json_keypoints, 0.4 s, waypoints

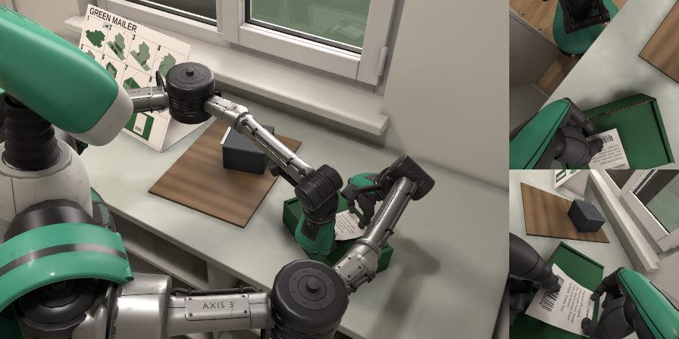R 625 -53 876, -1 -1 -100, 12 99 -1, 17, tips 15 25 124, 15 69 125, 6 43 74, -10 40 66, -22 39 60. L 545 -56 879, 72 35 -59, 57 17 80, 0, tips 15 -40 123, 17 -51 125, 7 -45 63, -10 -43 56, -22 -41 51. Base. Camera 136 -596 1618, 31 68 -66, 91 -41 1
{"right": {"points": [626.6, -52.1, 996.4, 623.2, -71.2, 876.6, 627.7, -34.9, 876.3], "thumb": [14.9, 24.7, 124.2], "index": [15.3, 69.4, 124.8], "middle": [6.5, 43.2, 74.0], "ring": [-10.0, 40.2, 65.9], "little": [-21.6, 38.9, 59.8]}, "left": {"points": [458.5, -98.4, 950.0, 551.0, -54.2, 886.8, 539.5, -57.7, 870.8], "thumb": [15.5, -40.3, 123.4], "index": [16.7, -50.9, 124.9], "middle": [6.5, -45.3, 62.8], "ring": [-9.9, -43.0, 55.6], "little": [-21.8, -41.5, 50.7]}, "base": [0.0, 0.0, 0.000]}

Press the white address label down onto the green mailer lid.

{"right": {"points": [626.1, -53.0, 980.4, 623.1, -72.1, 860.5, 627.7, -35.6, 860.2], "thumb": [14.8, 24.5, 124.2], "index": [15.1, 69.6, 124.8], "middle": [6.5, 43.3, 74.2], "ring": [-10.1, 40.3, 65.3], "little": [-21.4, 38.9, 59.8]}, "left": {"points": [459.1, -98.4, 951.5, 551.0, -54.3, 887.4, 539.4, -57.7, 871.5], "thumb": [16.2, -49.7, 120.0], "index": [18.1, -43.0, 121.1], "middle": [6.5, -45.3, 62.6], "ring": [-10.0, -43.3, 55.5], "little": [-21.4, -41.5, 50.6]}, "base": [-0.2, 0.1, 0.000]}
